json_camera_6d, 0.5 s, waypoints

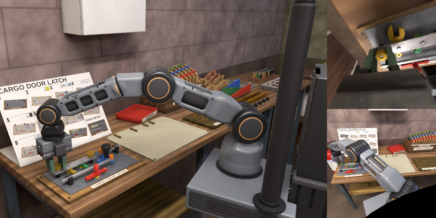R -351 187 981, -3 94 33, 73 -20 65, 27. Base. Camera 562, 3 -94 -33
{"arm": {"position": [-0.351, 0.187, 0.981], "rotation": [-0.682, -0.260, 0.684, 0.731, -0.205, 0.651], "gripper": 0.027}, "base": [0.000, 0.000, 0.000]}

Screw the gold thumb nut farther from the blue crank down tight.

{"arm": {"position": [-0.351, 0.187, 0.981], "rotation": [0.311, -0.315, 0.897, 0.950, 0.118, -0.288], "gripper": 0.000}, "base": [0.000, 0.000, 0.000]}
